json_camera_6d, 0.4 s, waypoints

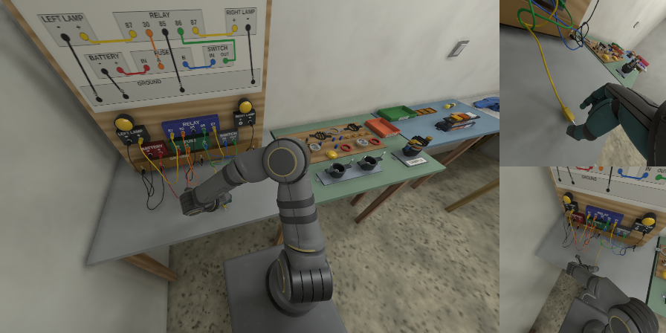R -111 155 704, -10 55 83, 81 -43 39, 23, tips 12 14 104, 12 64 105, 6 36 62. Base. Head -15 48. Camera 668, 0 -67 -74
{"arm": {"position": [-0.111, 0.155, 0.704], "rotation": [-0.573, -0.713, 0.404, 0.813, -0.433, 0.389], "gripper": 0.023, "thumb": [0.012, 0.014, 0.104], "index": [0.012, 0.064, 0.105], "middle": [0.006, 0.036, 0.062]}, "base": [0.000, 0.000, 0.000], "head": [-0.260, 0.839]}

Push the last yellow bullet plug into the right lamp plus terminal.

{"arm": {"position": [-0.110, 0.154, 0.727], "rotation": [-0.470, -0.761, 0.448, 0.879, -0.356, 0.317], "gripper": 0.013, "thumb": [0.013, 0.021, 0.104], "index": [0.012, 0.056, 0.105], "middle": [0.006, 0.036, 0.062]}, "base": [0.000, 0.000, 0.000], "head": [-0.259, 0.839]}
